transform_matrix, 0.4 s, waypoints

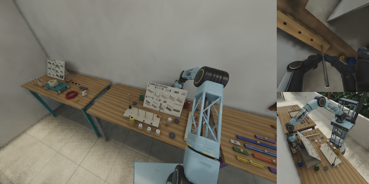R 917 -197 95, 19 14 -97, -25 96 9, 2, tips 0 -13 175, 30 105 172, 0 12 177, -30 99 174. Base. Camera 26 206 827, 77 3 -64, 3 -100 0
matrix: -0.949 -0.252 0.189 0.917 -0.228 0.963 0.141 -0.197 -0.218 0.090 -0.972 0.095; gripper: 0.002; thumb: 0.000 -0.013 0.175; index: 0.030 0.105 0.172; middle: 0.000 0.012 0.177; ring: -0.030 0.099 0.174
base: 0.000 0.000 0.000

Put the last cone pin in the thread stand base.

matrix: -0.929 -0.315 0.194 0.900 -0.279 0.941 0.194 -0.232 -0.243 0.126 -0.962 0.109; gripper: 0.000; thumb: 0.000 0.001 0.169; index: 0.030 0.109 0.170; middle: 0.000 -0.011 0.166; ring: -0.030 0.095 0.176
